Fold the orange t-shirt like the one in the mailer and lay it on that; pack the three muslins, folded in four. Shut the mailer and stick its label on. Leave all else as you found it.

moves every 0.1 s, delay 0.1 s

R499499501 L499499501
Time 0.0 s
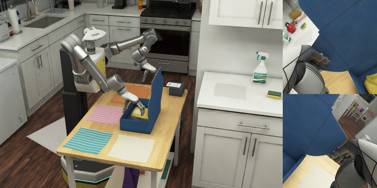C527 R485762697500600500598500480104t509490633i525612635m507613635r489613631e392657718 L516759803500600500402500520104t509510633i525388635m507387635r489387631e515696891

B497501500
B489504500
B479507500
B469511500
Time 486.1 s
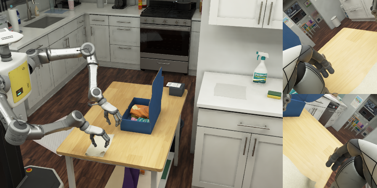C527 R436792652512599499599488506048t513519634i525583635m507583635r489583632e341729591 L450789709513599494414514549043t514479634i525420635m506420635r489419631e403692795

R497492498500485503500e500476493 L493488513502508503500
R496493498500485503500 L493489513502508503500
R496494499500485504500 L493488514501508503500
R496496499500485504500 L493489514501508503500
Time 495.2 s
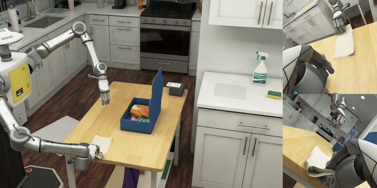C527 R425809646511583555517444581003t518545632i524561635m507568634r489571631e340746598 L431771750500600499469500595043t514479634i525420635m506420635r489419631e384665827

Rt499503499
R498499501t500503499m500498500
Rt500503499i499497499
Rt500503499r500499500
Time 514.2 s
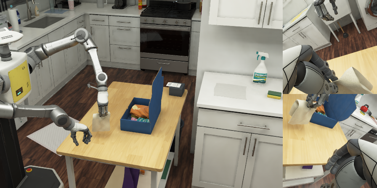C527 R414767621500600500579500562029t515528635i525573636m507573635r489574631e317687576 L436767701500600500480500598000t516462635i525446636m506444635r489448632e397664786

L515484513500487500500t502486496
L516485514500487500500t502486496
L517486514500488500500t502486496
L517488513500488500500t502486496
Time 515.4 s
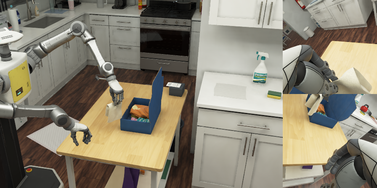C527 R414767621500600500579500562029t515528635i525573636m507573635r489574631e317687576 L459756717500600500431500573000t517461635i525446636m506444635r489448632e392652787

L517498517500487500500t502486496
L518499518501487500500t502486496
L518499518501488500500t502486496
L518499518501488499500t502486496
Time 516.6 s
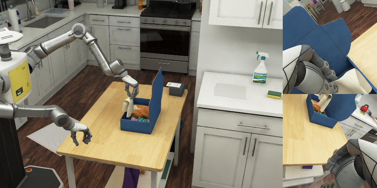C527 R414767621500600500579500562029t515528635i525573636m507573635r489574631e317687576 L483755738500600500404500529000t517461635i525446636m506444635r489448632e394657786

L502499504t502486496
Lt502486496
Lt502486496
Lt502487496
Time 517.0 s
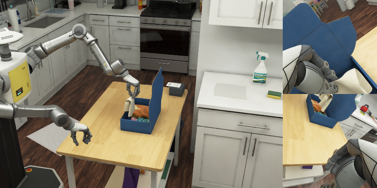C527 R414767621500600500579500562029t515528635i525573636m507573635r489574631e317687576 L484755738500600500404500527000t517461635i525445636m506444635r489448632e394658787

Lt502487496
L498500502t502487496
Lt502486496
L498500502t502486496
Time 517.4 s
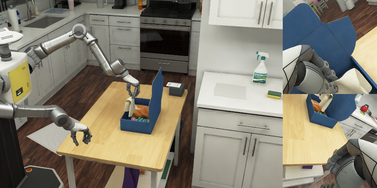C527 R414767621500600500579500562029t515528635i525573636m507573635r489574631e317687576 L484755739500600500404500528000t517461635i525445636m506444635r489448632e394658787

Lt502487496
Lt502487495
Lt502487495
Lt502486496
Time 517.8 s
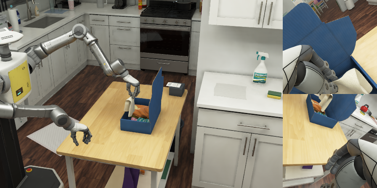C527 R414767621500600500579500562029t515528635i525573636m507573635r489574631e317687576 L484755739500600500404500528000t517461635i525446636m506444635r489448632e394658787

Lt501486496
Lt501486496
Lt501487496
Lt501487496
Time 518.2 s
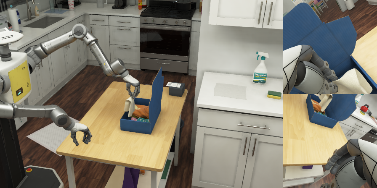C527 R414767621500600500579500562029t515528635i525573636m507573635r489574631e317687576 L484755739500600500404500527000t517461635i525446636m506444635r489448632e394658787

L498500501t501487496
Lt501487496
Lt501487496
Lt501487496
Lt501487496
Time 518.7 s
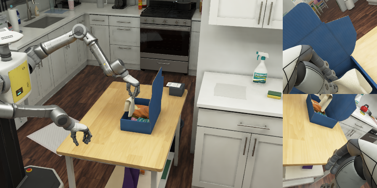C527 R414767621500600500579500562029t515528635i525573636m507573635r489574631e317687576 L484755739500600500404500527000t517461635i525446636m506444635r489448632e395658787

Lt502487496
Lt502487496
Lt501487496
L499503502t501487496
L500507502t501487496e506512503
L500512502t501487496e508519508
L501515503500499500500t501487496e509523510
L501518503t501487496e509526510
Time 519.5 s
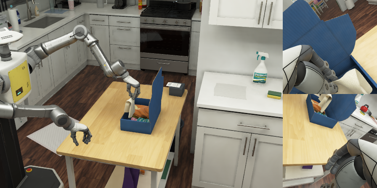C527 R414767621500600500579500562029t515528635i525573636m507573635r489574631e317687576 L485759739500600500404500527000t517461635i525446636m506444635r489448632e397664790

L501519502t501487496e509527509
L499520502499499499500t501487496e508528510
R499499501 L498520502t501487496e507528511
L497521502t501487496e506528510
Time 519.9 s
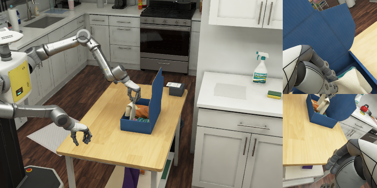C527 R414767621500600500579500562029t515528635i525573636m507573635r489574631e317687576 L485768739500600500403500526000t517461635i525446636m506444635r489448632e400674796

L497520502t501487496e506529509
L498520502500500499500t501487496e505530509
L501519501499500498500t501487496
L505518500498500496500t501487496
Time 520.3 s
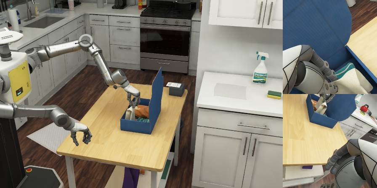C527 R414767621500600500579500562029t515528635i525573636m507573635r489574631e317687576 L485776740501600500403501526000t517461635i525446636m506444635r489448632e401685800

L509517498498500495500t501487496
L511516498499500496500t501487496
L513514497499500496500t501487496
L514512497499500495500t501487496
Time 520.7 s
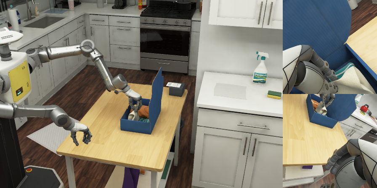C527 R415767621500600500579500562029t515528635i525573636m507573635r489574631e317687576 L490784739506600499404506526000t517461635i525446636m506444635r489448632e403694799

L513512497498500495500t501487496
L513512498498500496500t501487496
L513513498499500496500t501487496
L512513497499500496500t501487496
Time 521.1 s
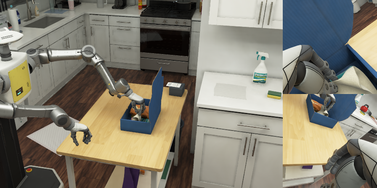C527 R414767621500600500579500562029t515528635i525573636m507573635r489574631e317687576 L497790737513599497404513525000t517461635i525446636m506444635r489448632e404703796

L509513498499500496500t501487496
L507510499499500497500t501487496
L505508499t501487496
L502504500499500498500t501487496
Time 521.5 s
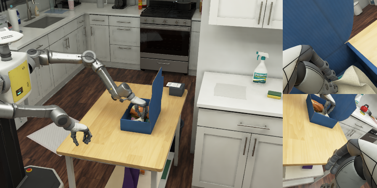C527 R415767621500600500579500562029t515528635i525573636m507573635r489574631e317687576 L501795736516599496405516526000t517461635i525446636m506444635r489448632e404711792

Lt501487496
Lt501487496
L499499501500500500500t501487496
Lt501487496
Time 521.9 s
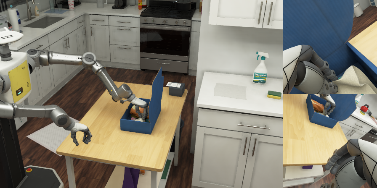C527 R414767621500600500579500562029t515528635i525573636m507573635r489574631e317687576 L502795736517598495405518525000t517461635i525446636m506444635r489448632e403712793

L498499501t501487496
Lt501487496
Lt501487496
L499501501t501487496
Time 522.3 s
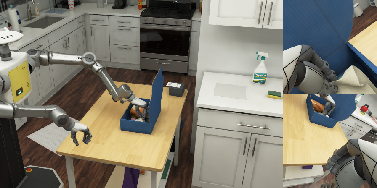C527 R414767621500600500579500562029t515528635i525573636m507573635r489574631e317687576 L502795736517598496405518525000t517461635i525446636m506444635r489448632e403712793

L500503502500501499500t501487496
L500505502500501498500t501487496
L500506502499501498500t501487496
L500507502499502498500t501487496
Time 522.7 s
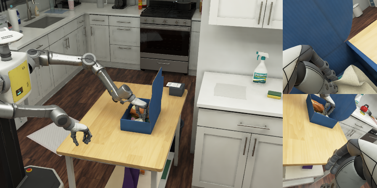C527 R414767621500600500579500562029t515528635i525573636m507573635r489574631e317687576 L502797736519598495406519526000t517461635i525446636m506444635r489448632e403715793

L500507503499502498500t501487496
L500506502499501497500t501487496
L499504502499501498500t501487496
L499502502t501487496
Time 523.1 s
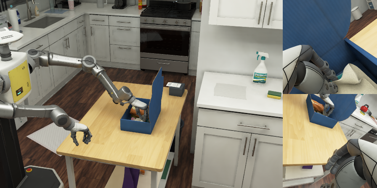C527 R414767621500600500579500562029t515528635i525573636m507573635r489574631e317687576 L503800736521598494407522528000t517461635i525446636m506444635r489448632e402720794

Lt501487496
Lt501487496
Lt501487496
Lt501487496
Lt501487496
Lt501488496i498507498m500503499r500499500
L500499501500500499500t500495498i499499500m500496500r500493500
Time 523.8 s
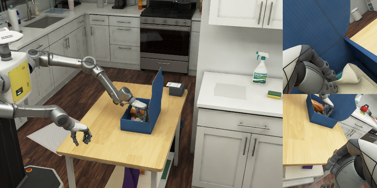C527 R414767621500600500579500562029t515528635i525573636m507573635r489574631e317687576 L503801736521597493407522529000t517461635i525445636m506444635r489448632e402720794

L501499500t499504499i500489500m500489500r500482502
L502499499499500498500t499508500i500486500m500487500r500487500
L503498499499500497500t499509500i500486499r500492499
L503498500t499505500i500493500r500496498
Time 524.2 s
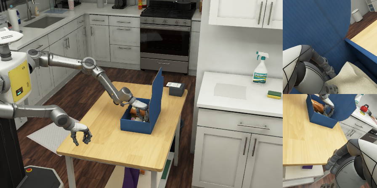C527 R414767621500600500579500562029t515528635i525573636m507573635r489574631e317687576 L505800736524597493408525528021t515468634i525431635m506431635r489432632e402723794

L503497500499500498500i500498500
L502498500499500498500r500498500
hold
L499499500
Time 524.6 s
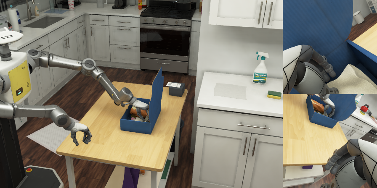C527 R414767621500600500579500562029t515528635i525573636m507573635r489574631e317687576 L506800736526596492408527528023t515469634i525430635m506430636r489430631e401724793

hold
L498499501
hold
hold
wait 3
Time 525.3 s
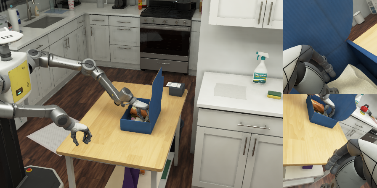C527 R414767621500600500579500562029t515528635i525573636m507573635r489574631e317687576 L506800736526596492408527528023t515469634i525430635m506430636r489430631e401724793

hold
L498498500
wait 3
L499495502
L498489502
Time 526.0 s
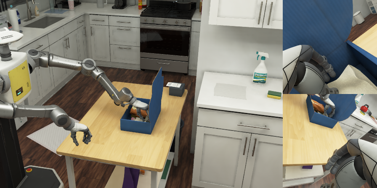C527 R415767621500600500579500562029t515528635i525573636m507573635r489574631e317687576 L506799735526596492408527528023t515469634i525430635m506430636r489430631e401724793

L498483501e503486500
L498480501e504482499
L497477502
L495476502500499501500
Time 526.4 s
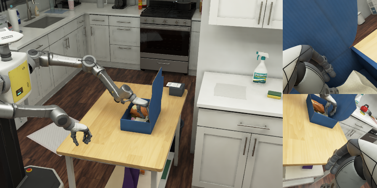C527 R415767621500600500579500562029t515528635i525573636m507573635r489574631e317687576 L506791735526596492408528528023t515469634i525430635m506430636r489430631e402716796

L493477504500499502500
L492479504501499502500
L492483505501499502500
L493488504
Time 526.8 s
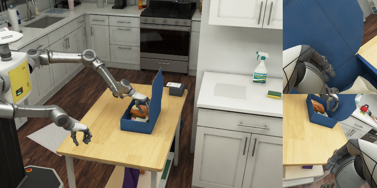C527 R414767621500600500579500562029t515528635i525573636m507573635r489574631e317687576 L503783737524597493407525527023t515469634i525430635m506430636r489430631e403707799

L496493503
hold
hold
L495492502500500501500
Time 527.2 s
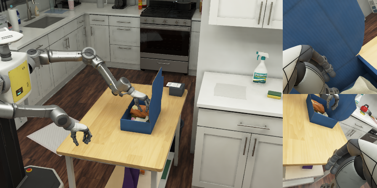C527 R415767621500600500579500562029t515528635i525573636m507573635r489574631e317687576 L503782737524597493407525527023t515469634i525430635m506430636r489430631e403705800

L491485504
Re504502501 L486478507500500501500e498477508
L481476508501500502500
L479473510501500502500
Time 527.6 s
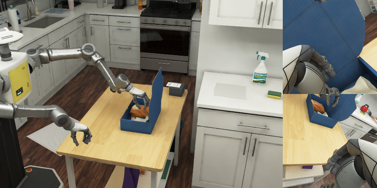C527 R414767621500600500579500562029t515528635i525573636m507573635r489574631e317687576 L496772740522597494406523527023t515469634i525430635m506430636r489430631e401696805

L476474511500501502500
L474476512498503503500
L473479514497506504500
L471481515496508504500
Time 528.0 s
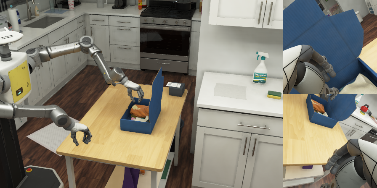C527 R414767621500600500579500562029t515528635i525573636m507573635r489574631e317687576 L487764744519598491407521530023t515469634i525430635m506430636r489430631e396686817

L469483516495508505500
L470485516495508505500e484481523
L471488515496508504500e485484520
L476492512496506503500e487486515
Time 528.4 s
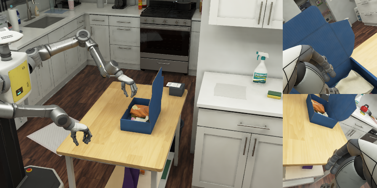C527 R414767621500600500579500562029t515528635i525573636m507573635r489574631e317687576 L475758750513598483410518539023t515469634i525430635m506430636r489430631e389679829

L482495509497504503500e491491510
L489497505e496494503
L495499502499501501500
hold
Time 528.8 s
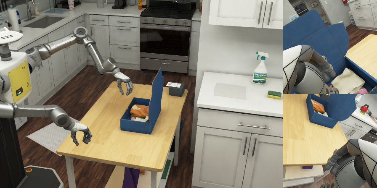C527 R414767621500600500579500562029t515528635i525573636m507573635r489574631e317687576 L470756752510597480411518542023t515469634i525430635m506430636r489430631e385677832

hold
L499499500
B502505500
B505515500
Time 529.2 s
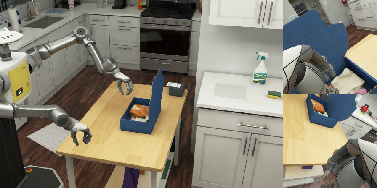C527 R415767621500600500579500562029t515528635i525573636m507573635r489574631e317687577 L470756752510597480411517542023t515469634i525430635m506430636r489430631e386677833

B509526500
B512536500
B515545500
B517552500
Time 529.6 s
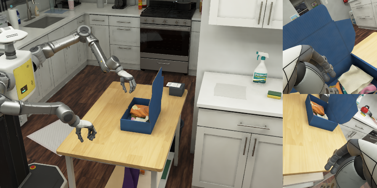C527 R423767634500600500579500562029t515528635i525573636m507573635r489574631e325687590 L478757766509597480411517542023t515469634i525430635m506430636r489430631e393677846

B519557500
B521562500
B522565499
B522565500
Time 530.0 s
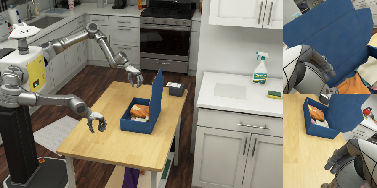C527 R436767657500600500579500561029t515528635i525573636m507573635r489574631e339687613 L491756788510597480411518542023t515469634i525430635m506430636r489430631e407677869

B521563500
B519559500
B517554500
B515547500
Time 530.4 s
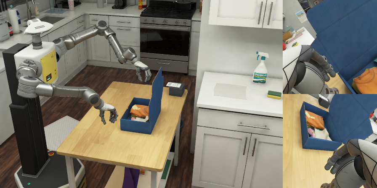C527 R450766681500600500579500562029t515528635i525573636m507573635r489574631e352687636 L505757812509597479411517542023t515469634i525430635m506430636r489430631e420677892

B513538500
B510529500
B507518500
B503508500
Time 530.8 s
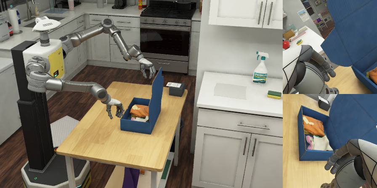C527 R457767693500600500579500561029t515528635i525573636m507573635r489574631e359687648 L512757824509597479411517542023t515469634i525430635m506430636r489430631e427677904

hold
hold
hold
hold
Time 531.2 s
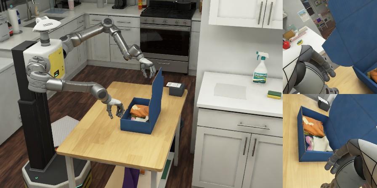C527 R456766692500600500579500561029t515528635i525573636m507573635r489574631e359687648 L512756824510597480411518542023t515469634i525430635m506430636r489430631e427677904

hold
hold
hold
hold
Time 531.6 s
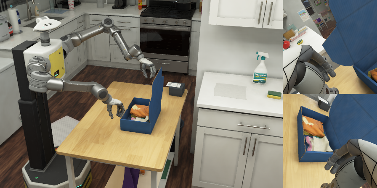C527 R457767693500600500579500561029t515528635i525573636m507573635r489574631e359687648 L512757824509597480411517542023t515469634i525430635m506430636r489430631e428677904

R504496498502502500500t500498500i500503500m500503501r500503500 L503498500498500501500t500503500i500497500m500497500r500496500
R511493496505503501500t499495500i500505500m500505501r500505500 L508497501496500502500t499506500i500493500m500493500r500493500
R517490494508505501500 L512497501494499503500t499508500i500492500m500492500r500492500
R520489493509507502500m500503500 L515496501493499504500
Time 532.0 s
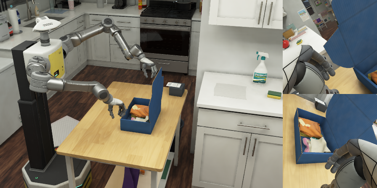C527 R462764691499600508582496557038t514523635i525578636m507578636r489578631e361688649 L516756824506596473410517541037t514476634i525423635m506423636r489422631e429676902

R523487491510508502500r500501500 L517495501492499504500
R523487490512508502500 L518494501491498504500
R523488491512508501500 L517495501491498504500
R522488491512509501500 L517495500491498504500
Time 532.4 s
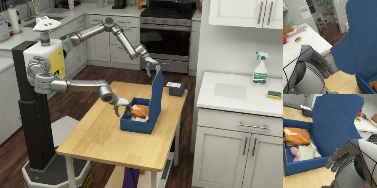C527 R471759688498597523588491547040t514523635i525578636m507579636r489579631e366692650 L523754824501593462409516537040t514477634i525421635m506422636r489421631e432671893

R521489492512509502500 L516495501491499504500e513492465
R521491492512509502500 L515495501491499505500e512503473
R520492493512509502500e517510508 L514497501491499505500e511512482
R519493494512509501500e517510508 L513498501491498505500e511518488
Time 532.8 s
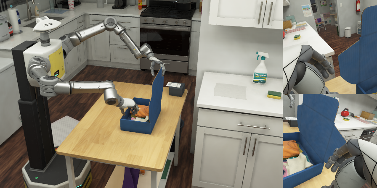C527 R480755685499591541593487533040t514523635i525578636m507579636r489579631e372696653 L530752823495587450407514534040t514477634i525421635m506422636r489421631e436670883

R517493494511509501500 L512498501491498504500e511522492
R516495494511509502500 L511498501490499504500e509525494
R516495494512509502500 L511499501490499504500e509527494
R515496494512509502500 L510499501490498505500e509528495
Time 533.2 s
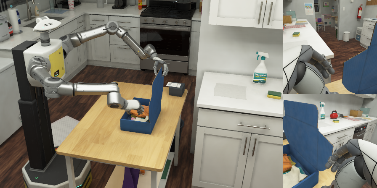C527 R488753683502583556597485518040t514523635i525578636m507579636r489579631e377700655 L535752823490579439406512531040t514477634i525421635m506422636r489421631e439678882

R514497495512509501500 L509499500490498505500e508529495
R513497495512509501500 L508499501491499505500e507530494
R512497496512509502500e512517508 L507499500491499504500e508532494
R511498496512509502500e510519507 L507500501490498504500e506531494
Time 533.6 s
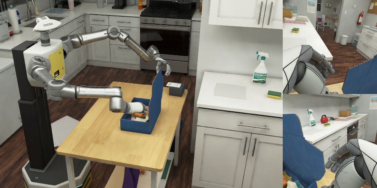C527 R496751681509570571599487501040t514523635i525578636m507579636r489579631e380705658 L540751822486568428404509527040t514477634i525421635m506422636r489421631e441688881

R509500497512509502500e510518507 L506501501490498505500e505533492
R509499497512509501500e508518506 L505500500490499505500e504534492
R508499498512509501500e507518506 L504500500490499504500e504535493
R507500498512509502500e507516506 L503500501490498504500e504535492
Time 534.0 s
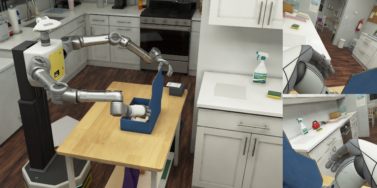C527 R500751680516559580599490488040t514523635i525578636m507579636r489579631e382711659 L542751822483557420403506525040t514477634i525421635m506422636r489421631e443700880

R506500498512509502500e506516505 L502500501490498505500
R506501499512509502500e503517505 L500501501490499505500e501534486
R505500499512509501500 L499501500490499505500
R504501500511508501500 L498501500491498504500
